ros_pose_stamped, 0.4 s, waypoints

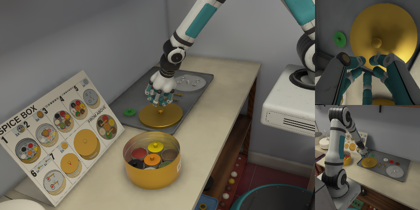R 593 166 109, 39 0 -92, -74 60 -31, 23, tips 0 -19 146, 18 -6 146, 11 16 146, -11 15 146, -19 -5 146. Base. Camera 1 960 708, 51 -68 -53, -83 -55 -9
pose: {position: {x: 0.5932, y: 0.1659, z: 0.1087}, orientation: {x: -0.439, y: 0.877, z: -0.090, w: 0.175}}
gripper: {position: 0.0226}
thumb: {thumb_x: 0.0000, thumb_y: -0.0194, thumb_z: 0.1464}
index: {index_x: 0.0183, index_y: -0.0059, index_z: 0.1464}
middle: {middle_x: 0.0114, middle_y: 0.0156, middle_z: 0.1463}
ring: {ring_x: -0.0115, ring_y: 0.0153, ring_z: 0.1462}
little: {little_x: -0.0185, little_y: -0.0055, little_z: 0.1462}
base: {forward: 0.0000, left: 0.0000, turn_left: 0.000}

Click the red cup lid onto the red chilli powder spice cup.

pose: {position: {x: 0.6756, y: 0.0402, z: 0.0950}, orientation: {x: -0.419, y: 0.886, z: -0.097, w: 0.175}}
gripper: {position: 0.0224}
thumb: {thumb_x: 0.0000, thumb_y: -0.0187, thumb_z: 0.1461}
index: {index_x: 0.0181, index_y: -0.0060, index_z: 0.1466}
middle: {middle_x: 0.0114, middle_y: 0.0154, middle_z: 0.1463}
ring: {ring_x: -0.0108, ring_y: 0.0155, ring_z: 0.1463}
little: {little_x: -0.0185, little_y: -0.0054, little_z: 0.1459}
